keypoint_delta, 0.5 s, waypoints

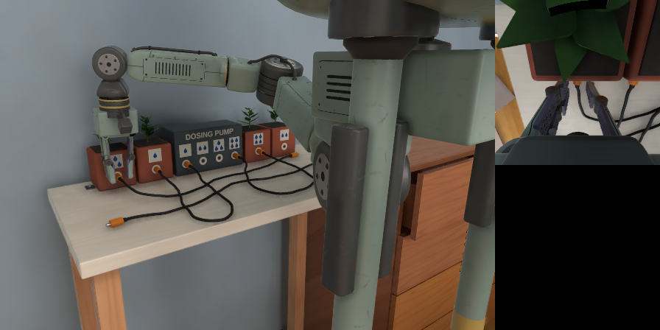R -300 264 849, -5 100 6, 84 1 54, 30. Base. Camera 315, 0 28 96, 100 1 0

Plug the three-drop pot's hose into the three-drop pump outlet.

R584468491455483541463496523 B500500500
